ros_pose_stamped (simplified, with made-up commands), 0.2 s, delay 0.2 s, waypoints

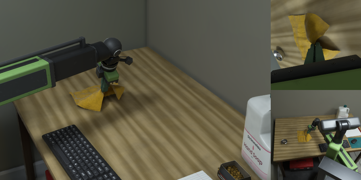R 361 649 75, -27 37 -89, 59 -67 -46, 3. Camera 887 -944 948, -21 86 -47, 97 23 -1
pose: {position: {x: 0.3615, y: 0.6493, z: 0.0748}, orientation: {x: -0.911, y: -0.340, z: 0.065, w: 0.226}}
gripper: {position: 0.0028}

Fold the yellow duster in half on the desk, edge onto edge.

pose: {position: {x: 0.3336, y: 0.6864, z: 0.0702}, orientation: {x: -0.912, y: -0.340, z: 0.063, w: 0.220}}
gripper: {position: 0.0000}
